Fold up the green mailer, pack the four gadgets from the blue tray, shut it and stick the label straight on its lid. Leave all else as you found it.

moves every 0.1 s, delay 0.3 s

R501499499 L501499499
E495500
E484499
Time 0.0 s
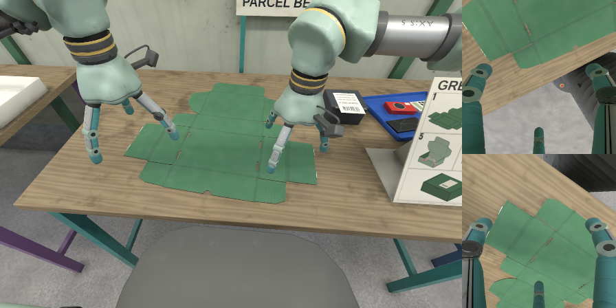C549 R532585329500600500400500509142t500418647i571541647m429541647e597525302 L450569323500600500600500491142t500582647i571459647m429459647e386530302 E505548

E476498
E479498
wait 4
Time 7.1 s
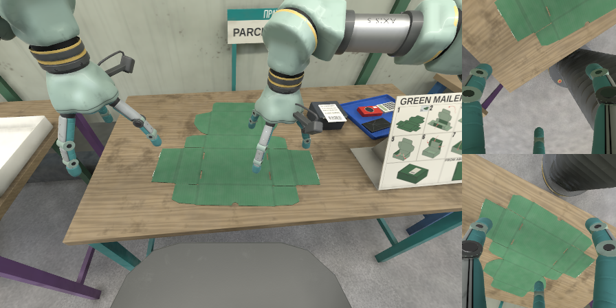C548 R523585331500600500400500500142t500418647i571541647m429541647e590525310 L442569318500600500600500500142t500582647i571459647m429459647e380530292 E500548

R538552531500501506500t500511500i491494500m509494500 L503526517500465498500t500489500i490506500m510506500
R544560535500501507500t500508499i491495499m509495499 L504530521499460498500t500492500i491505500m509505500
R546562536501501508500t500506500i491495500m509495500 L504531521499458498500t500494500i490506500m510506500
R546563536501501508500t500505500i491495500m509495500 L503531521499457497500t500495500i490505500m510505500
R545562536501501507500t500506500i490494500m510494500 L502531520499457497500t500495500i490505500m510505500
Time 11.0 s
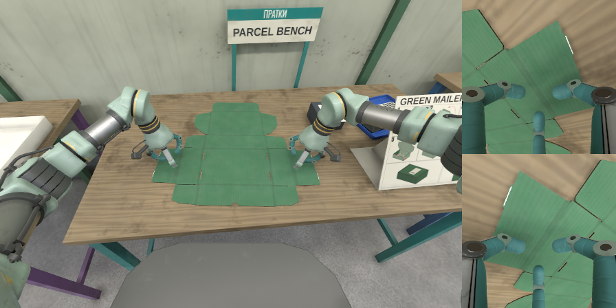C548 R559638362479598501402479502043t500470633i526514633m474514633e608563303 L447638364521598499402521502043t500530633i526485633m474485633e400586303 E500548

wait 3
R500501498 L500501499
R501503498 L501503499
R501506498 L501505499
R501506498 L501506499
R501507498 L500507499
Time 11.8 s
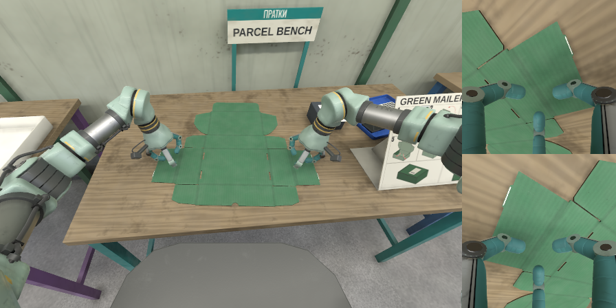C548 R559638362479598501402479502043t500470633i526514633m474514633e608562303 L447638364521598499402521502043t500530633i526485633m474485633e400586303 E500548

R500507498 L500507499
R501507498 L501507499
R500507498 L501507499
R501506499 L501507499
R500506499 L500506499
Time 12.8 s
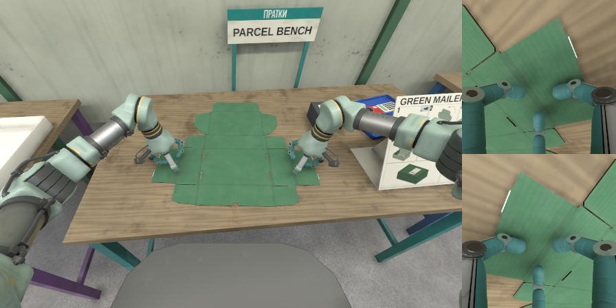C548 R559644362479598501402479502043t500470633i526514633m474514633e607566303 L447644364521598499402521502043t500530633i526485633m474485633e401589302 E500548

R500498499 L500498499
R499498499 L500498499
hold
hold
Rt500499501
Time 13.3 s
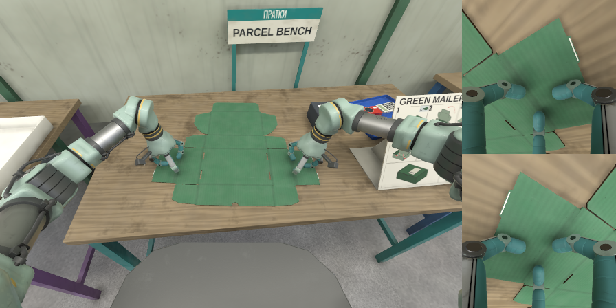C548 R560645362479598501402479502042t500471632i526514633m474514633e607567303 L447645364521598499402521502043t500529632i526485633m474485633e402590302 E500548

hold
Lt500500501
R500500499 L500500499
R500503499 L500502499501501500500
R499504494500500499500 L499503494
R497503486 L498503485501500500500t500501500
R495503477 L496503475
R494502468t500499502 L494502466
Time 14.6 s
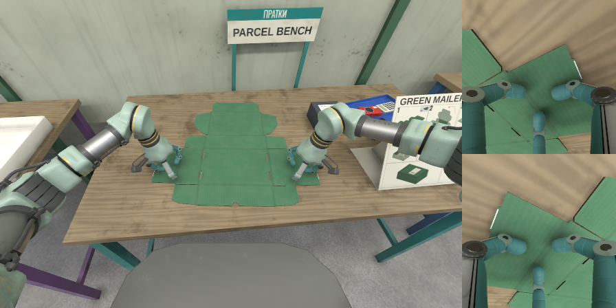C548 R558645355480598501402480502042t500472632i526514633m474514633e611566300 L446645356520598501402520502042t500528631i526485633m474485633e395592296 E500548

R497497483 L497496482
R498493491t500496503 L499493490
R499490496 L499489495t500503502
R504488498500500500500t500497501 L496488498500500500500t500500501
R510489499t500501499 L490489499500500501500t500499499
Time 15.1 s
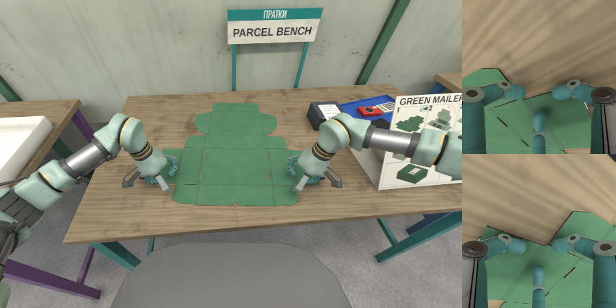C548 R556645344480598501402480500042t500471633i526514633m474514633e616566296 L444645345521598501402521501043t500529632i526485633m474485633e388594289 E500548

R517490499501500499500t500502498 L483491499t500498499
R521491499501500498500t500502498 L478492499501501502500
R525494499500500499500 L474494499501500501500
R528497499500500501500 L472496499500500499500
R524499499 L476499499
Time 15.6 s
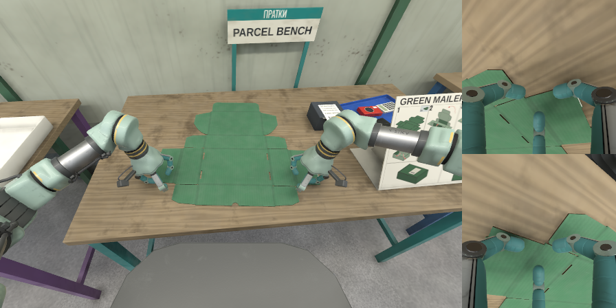C548 R558642343480598500402480500044t500469634i526514633m474514633e618564294 L442642343520598500402520500044t500530633i526485633m474485633e386592288 E500548

R516500499
hold
hold
hold
hold
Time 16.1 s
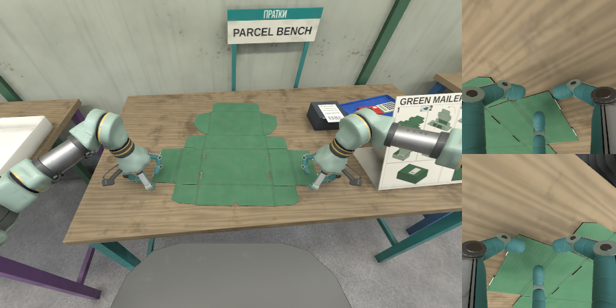C548 R567640343479598501402479500043t500470633i526514633m474514633e622563290 L433641344521598500402521501043t500530633i526485633m474485633e381589285 E500548

R499496506 L504496508501500500500
R497493515501500500500 L508493518
R495491525502500500500 L512490529502501499500
R494491531 L515490536503501499500
R492491536503500501500 L517490540504501499500
R491491540504500501500 L518491542504501499500
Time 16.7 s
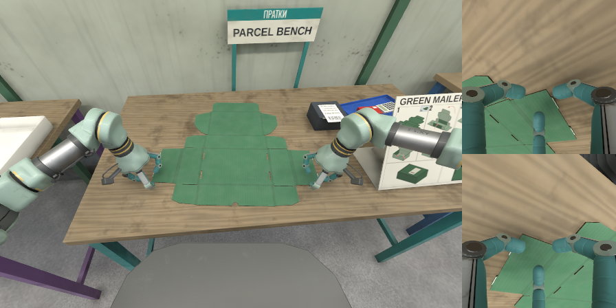C548 R568640344479598501402479500043t500470633i526514633m474514633e622563290 L432640345521598501402521501043t500530633i526485633m474485633e382589286 E500548

R489492544505500502500 L519492545504501499500
R488494546505501502500 L520494546504501498500
R487497547504501502500 L521497548505501498500
R486500547504501502500 L521499548505501498500
R486503544504500502500 L520503545504500498500
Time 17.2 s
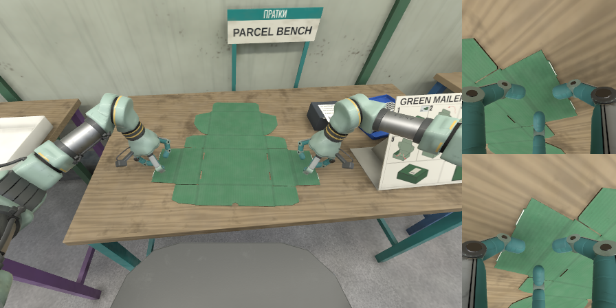C548 R565638357479598504402479499043t500470633i526514633m474514633e614563297 L438637359522597504403522503043t500530633i526485633m474485633e392587296 E500548

R487505541504500503500 L518505542504500498500
R489507535504501503500 L516507536504500497500
R491508530504501503500 L514508530
R494507519 L510506520503500498500
R497504510 L506504510
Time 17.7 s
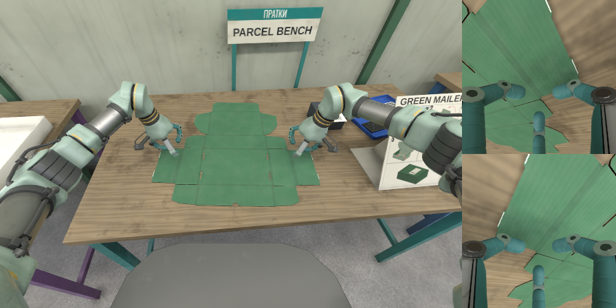C548 R560638376475596509403475499043t500470633i526514633m474514633e601565307 L447638379525596508403525505043t500530633i526485633m474485633e407584307 E500548

hold
hold
hold
hold
R499499498
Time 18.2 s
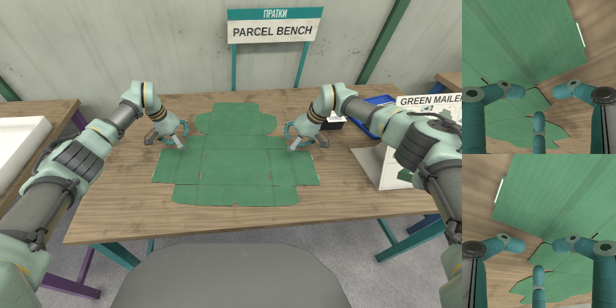C548 R558641385473595512404473499043t500470633i526514633m474514633e593568310 L450640387528595511404527506043t500530633i526485633m474485633e416583311 E500548

R499501499 L500501498
R499503499 L499503498
R499505499 L499505498
R499506499 L499506498
R499506498 L500507498
R499506498 L500507498
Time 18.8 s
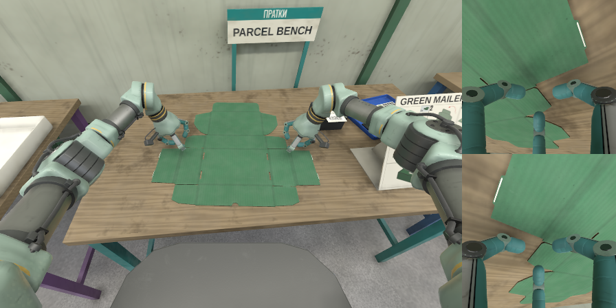C548 R557641385473595512404473499043t500470633i526514633m474514633e593569311 L450641387528595512404527506043t500530633i526485633m474485633e416583311 E500548

R500506498 L500506498
R500506499 L500506498
R500505499 L500505499
R500505498 L500506499
R499498498 L500498498
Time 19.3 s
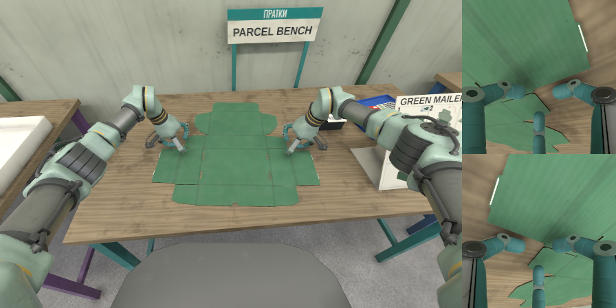C548 R557644385473595512404473499043t500470633i526514633m474514633e592570311 L450644387528595512404527506043t500530633i526485633m474485633e417585311 E500548

hold
hold
hold
hold
hold
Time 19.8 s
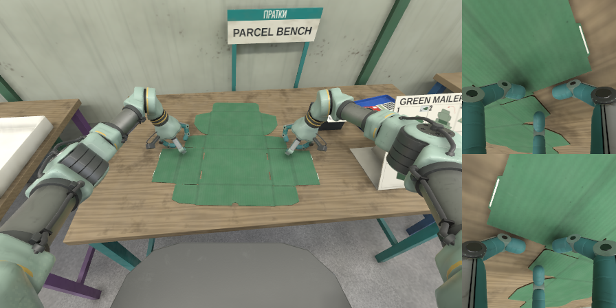C548 R557645386473596513404473498043t500471632i526514633m474514633e591571312 L450645388527595512404527506043t500529633i526485633m474485633e418585312 E500548

R500498496 L500498495
R500499494 L500498491499499499500
R501499492 L500498486
R501499491500500501500 L499498481
R500499488 L498498476
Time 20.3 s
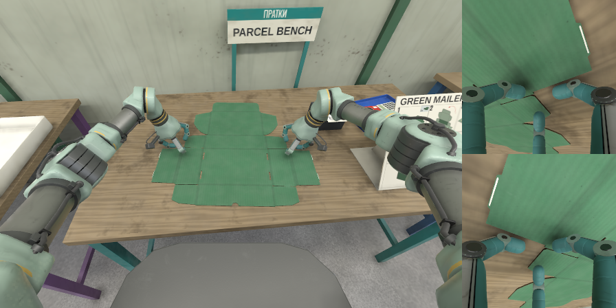C548 R557645385473595512404473499043t500470633i526514633m474514633e591571311 L450645387528595512404527506043t500529633i526485633m474485633e417585311 E500548

R498499484 L497499471
R497499478t500500501 L496499468
R497499474500499500500 L496499466500499500500
R497499470 L496499466
R496499469 L497499467t500501500
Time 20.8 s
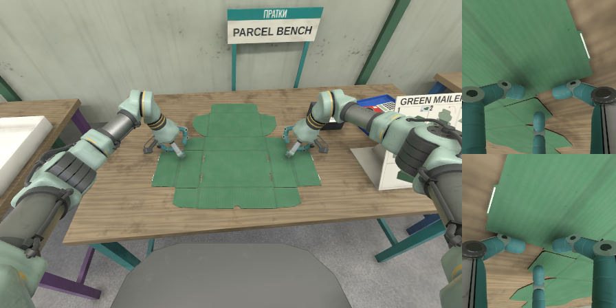C548 R557645382472595512404472498043t500470632i526514633m474514633e595571309 L450644381528595511404528505043t500529633i526485633m474485633e410588307 E500548

R496499468 L497499470
R496499469 L497498474
R497499472 L498495483
R497499476t500500499 L499490491
R498495485500499500500 L500486496
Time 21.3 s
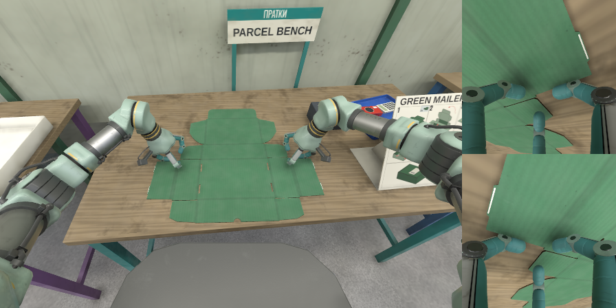C548 R556645372473595512404473497043t500471633i526514633m474514633e604570304 L448644369528595512404527504043t500530633i526485633m474485633e400592299 E500548

R499491492 L499484496
R500486497 L495484491498500501500
R501484497499500500500 L488484483497500502500
R505483490498500499500 L481486474496500503500
R511483483497500498500 L476489466495500504500
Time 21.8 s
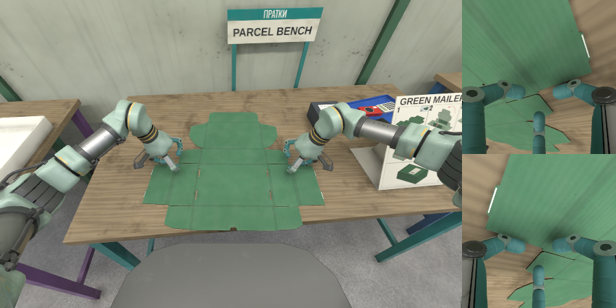C548 R555644364472595512404473497043t500471632i526514633m474514633e610570300 L448642365528595512404528504043t500530633i526485633m474485633e396592297 E500548

R518486473496500497500 L474494461494500504500
R523489466495500496500 L474500458493499503500
R526494461494500496500 L475505460493499503500
R527499459493500497500 L479509465494500502500
R525506460493500497500 L485508475
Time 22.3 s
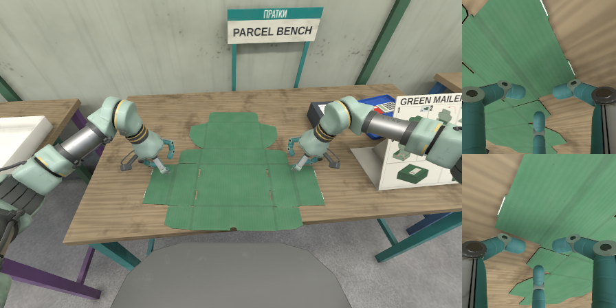C548 R557639361474596510404474497043t500471632i526514633m474514633e613566298 L442637357525597508403525503043t500530633i526485633m474485633e388588293 E500548

R522509465494500498500 L492505486497500501500
R515508475 L497501494
R508505486
hold
hold
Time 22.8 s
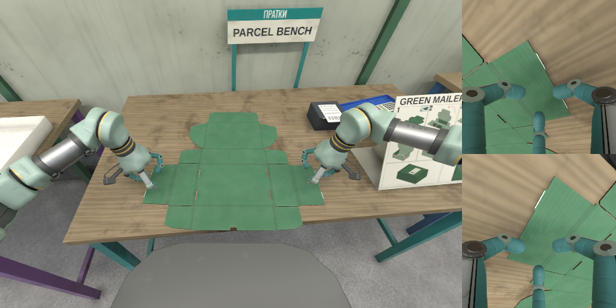C548 R567639346478598502402478500043t500471632i526514633m474514633e622564290 L434640344522598500402522501043t500530633i526485633m474485633e381588286 E500548

hold
hold
R500506499500501500500 L499507501
R500513500 L499514502500501500500
R498516500 L501518502
R496513500 L503514501
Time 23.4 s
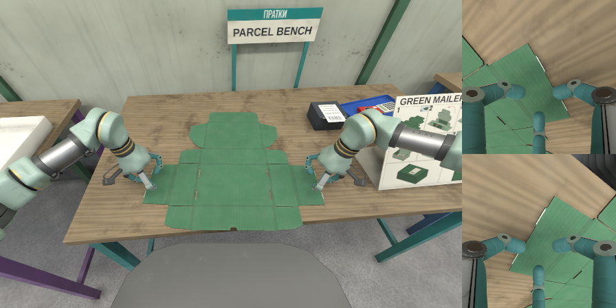C548 R569640343479598500402479500043t500471632i526514633m474514633e623564288 L434640343521598499402521500043t500530633i526485633m474485633e381588286 E500548

R495507499 L505508500
R494502499 L506503500501500500500
R494500499 L506500499
R493498499 L506499499
R495495499 L505495499t500499500
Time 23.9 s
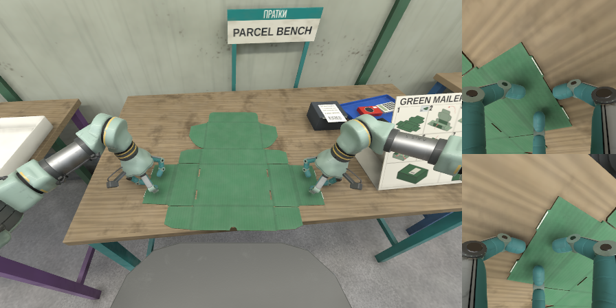C548 R569645343479598500402479501043t500471632i526514633m474514633e622567289 L434645344521598499402521501043t500530633i526485633m474485633e382590286 E500548

R496491499 L504491499t500499500
R496486499 L503486499t500498500
R496483499500500500500 L504483499t500497499
R494479499t500504500 L506479499t500496499
R492476499t500505499 L508476498t500495498
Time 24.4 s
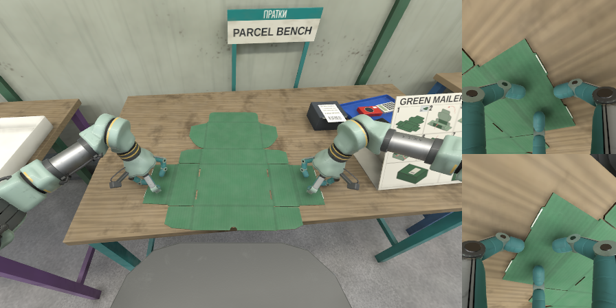C548 R567645343479598500402479501044t500468633i526514633m474514633e622567290 L436645344521598500402521501045t500532633i526485633m474485633e383590287 E500548

R488475499 L511475498t500494498
R485474499t500507498 L514474499
R482476499t500508497 L518476499t500493497
R479477499t500509497e491487512 L521478499t500492497
R477480499t500509497e490491512 L523481499t500492497
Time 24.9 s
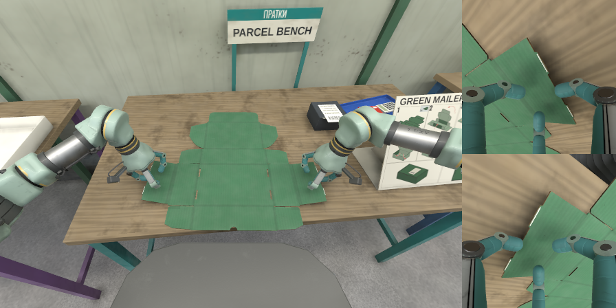C548 R566638343479598500402479501045t500466634i526514633m474514633e622563290 L437638344521598500402521501045t500533634i526485633m474485633e383587288 E500548

R475483499t500508497e488492514 L524483499t500492498e514500514
R473487499t500507498 L526487499
R475490499 L525489499
R486492499t500502501 L514492499t500499501
R500494499t500498502 L500494499t500502502
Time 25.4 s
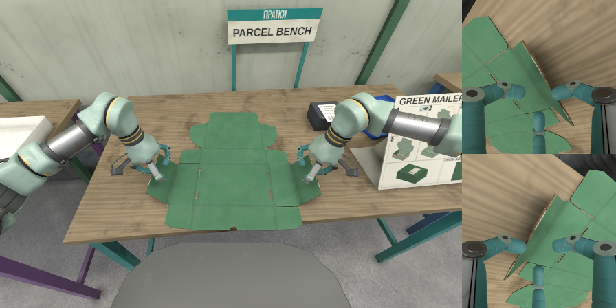C548 R559629344479598501402479501041t500472631i526514633m474514633e620559293 L443630345521598500402521501042t500528631i526485633m474485633e385584293 E500548

R513495501t500495502 L487495501t500505502
R519496503t500495502 L480496504
R524496510t500496501 L475496510
R525497518 L475498518
R512505529 L489505529t500501500
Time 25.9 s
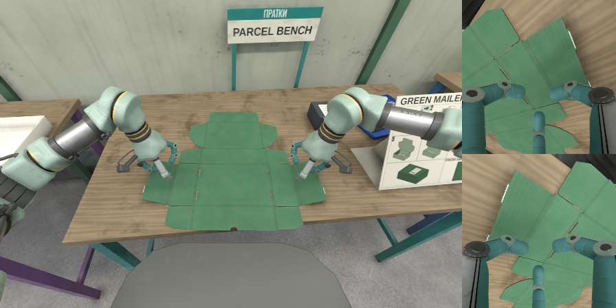C548 R555627343479598500402479501040t500474632i526514633m474514633e618558295 L448627344521598500402521501041t500526632i526485633m474485633e388584294 E500548

R495514538 L506514538
R480521542 L520520543
R475523542 L525523542
R475521539 L525521538
R477519536 L524519535
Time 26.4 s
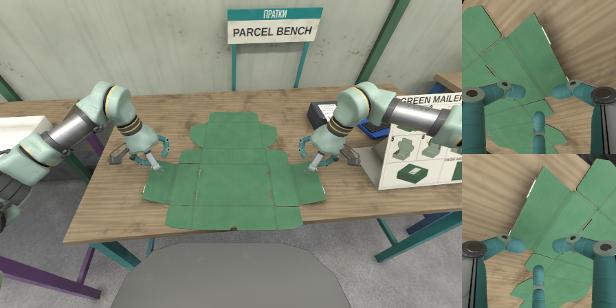C548 R562627350479598500402479501043t500470633i526514633m474514633e617558296 L441627351521598500402521501043t500529633i526485633m474485633e388582296 E500548

R477518534 L523518533
R479517531 L521517531
R484512523 L516512523
hold
hold
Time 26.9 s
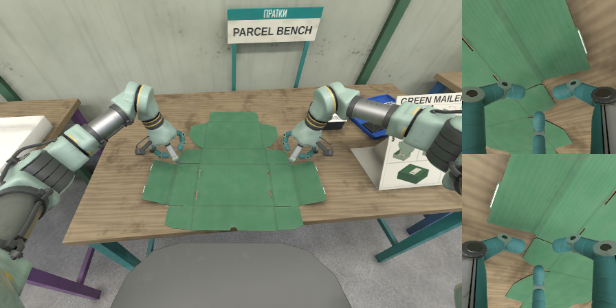C548 R552636366479598500402479501043t500470633i526514633m474514633e602563307 L451636367521598499402521501043t500530633i526485633m474485633e404584306 E500548

hold
hold
hold
R500505500 L501505500
R499511500 L501512500
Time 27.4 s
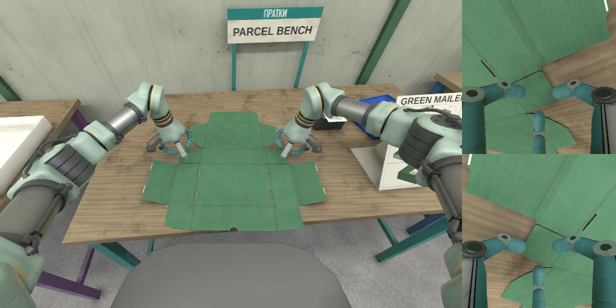C548 R548639372479598500402479501043t500470633i526514633m474514633e594566311 L455639373521598500402521501043t500530633i526485633m474485633e411584309 E500548

R499516500 L502516499
R498516499 L503516499
R497511499 L504511499
R495506499 L506505499
R493501499 L507501499
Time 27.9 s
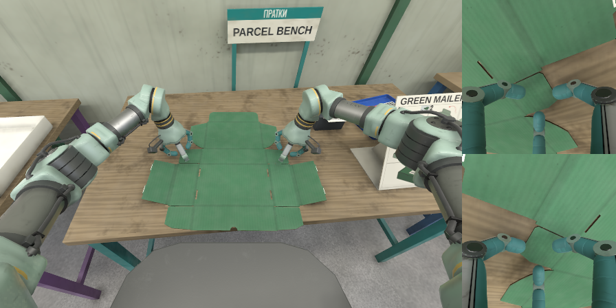C548 R548642373479598500402479501043t500470633i526514633m474514633e593567311 L455642373521598500402521501043t500530633i526485633m474485633e412585309 E500548

R493499499 L507498498
R494496498 L505495498
R495492498 L504491498
R495488498t500502500 L504488498t500498500
R496484498t500503499 L504484499t500497499
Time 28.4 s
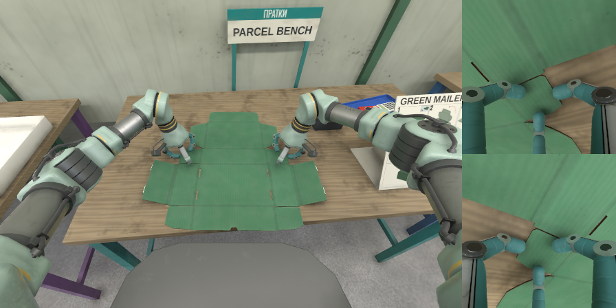C548 R547645373479598500402479501043t500470633i526514633m474514633e591569312 L457645374521598500402521501043t500530632i526485633m474485633e414586310 E500548

R495481498t500504499 L505482498t500496499
R494481498t500505498 L506481498t500495498
R492480498t500506498 L508480498t500494498
R490480498t500506497 L510480498
R487479498t500507497 L513479499t500493498
